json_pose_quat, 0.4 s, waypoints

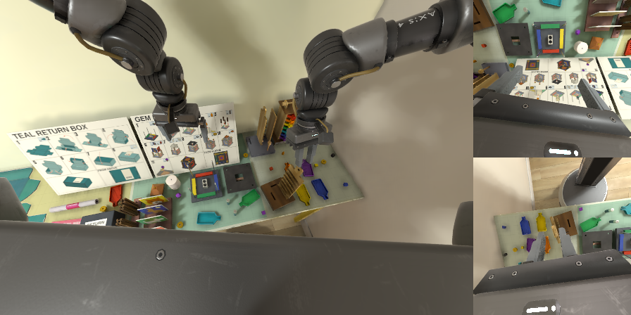R 386 -196 284, -32 -16 -93, -36 93 -4, 28. L 439 181 310, 0 0 -100, 0 100 0, 110. Base. Camera 119 3 709, 53 3 -85, 5 -100 0
{"right": {"position": [0.386, -0.196, 0.284], "rotation": [0.177, 0.176, -0.967, 0.050], "gripper": 0.028}, "left": {"position": [0.439, 0.181, 0.310], "rotation": [0.000, 0.001, -1.000, -0.001], "gripper": 0.110}, "base": [0.000, 0.000, 0.000]}

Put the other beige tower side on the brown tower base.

{"right": {"position": [0.441, -0.176, 0.312], "rotation": [0.130, -0.098, -0.983, 0.083]}, "left": {"position": [0.440, 0.181, 0.310]}}
